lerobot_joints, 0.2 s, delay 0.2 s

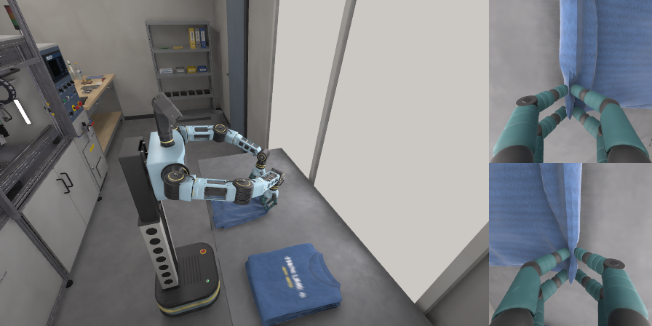R joints 81 18 -100 57 97 -84 39, 537 -126 874, -20 0 -98, 98 0 -20, 3, tips 18 -8 131, 19 11 130, -19 11 130, -19 -9 129. L joints 87 8 -115 51 -68 78 -141, 537 82 874, -20 0 -98, -98 0 20, 1, tips 19 7 130, 19 -10 130, -19 -10 130, -19 9 130. Torso joints 730. Base. Camera 144 -998 1810, 23 80 -56, 96 -28 1
{"right_j1.pos": 81.2, "right_j2.pos": 17.9, "right_j3.pos": -100.2, "right_j4.pos": 57.3, "right_j5.pos": 97.3, "right_j6.pos": -83.6, "right_j7.pos": 39.0, "right_grip.pos": 2, "right_thumb_x.pos": 18.2, "right_thumb_y.pos": -8.0, "right_thumb_z.pos": 130.6, "right_index_x.pos": 18.6, "right_index_y.pos": 10.9, "right_index_z.pos": 130.3, "right_middle_x.pos": -18.6, "right_middle_y.pos": 11.2, "right_middle_z.pos": 130.2, "right_ring_x.pos": -18.6, "right_ring_y.pos": -9.2, "right_ring_z.pos": 129.4, "left_j1.pos": 87.3, "left_j2.pos": 8.0, "left_j3.pos": -114.6, "left_j4.pos": 50.9, "left_j5.pos": -68.1, "left_j6.pos": 78.1, "left_j7.pos": -141.4, "left_grip.pos": 1, "left_thumb_x.pos": 18.6, "left_thumb_y.pos": 7.2, "left_thumb_z.pos": 130.4, "left_index_x.pos": 18.6, "left_index_y.pos": -10.1, "left_index_z.pos": 129.7, "left_middle_x.pos": -18.6, "left_middle_y.pos": -9.8, "left_middle_z.pos": 129.8, "left_ring_x.pos": -18.6, "left_ring_y.pos": 9.2, "left_ring_z.pos": 129.8, "t1.pos": 729.8, "forward.pos": 0.0, "left.pos": 0.0, "turn_left.pos": 0.0}

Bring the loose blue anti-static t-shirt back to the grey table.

{"right_j1.pos": 80.5, "right_j2.pos": 16.7, "right_j3.pos": -100.1, "right_j4.pos": 54.9, "right_j5.pos": 97.2, "right_j6.pos": -83.5, "right_j7.pos": 37.8, "right_grip.pos": 0, "right_thumb_x.pos": 18.2, "right_thumb_y.pos": -1.6, "right_thumb_z.pos": 127.9, "right_index_x.pos": 18.6, "right_index_y.pos": 0.0, "right_index_z.pos": 125.7, "right_middle_x.pos": -18.6, "right_middle_y.pos": 0.2, "right_middle_z.pos": 126.0, "right_ring_x.pos": -18.6, "right_ring_y.pos": 0.2, "right_ring_z.pos": 125.2, "left_j1.pos": 86.2, "left_j2.pos": 6.8, "left_j3.pos": -114.6, "left_j4.pos": 48.2, "left_j5.pos": -68.1, "left_j6.pos": 78.1, "left_j7.pos": -142.7, "left_grip.pos": 0, "left_thumb_x.pos": 18.6, "left_thumb_y.pos": 1.2, "left_thumb_z.pos": 128.3, "left_index_x.pos": 18.6, "left_index_y.pos": 0.3, "left_index_z.pos": 125.2, "left_middle_x.pos": -18.6, "left_middle_y.pos": 0.0, "left_middle_z.pos": 125.7, "left_ring_x.pos": -18.6, "left_ring_y.pos": -0.2, "left_ring_z.pos": 125.5, "t1.pos": 729.8, "forward.pos": 0.2, "left.pos": 0.0, "turn_left.pos": 0.0}
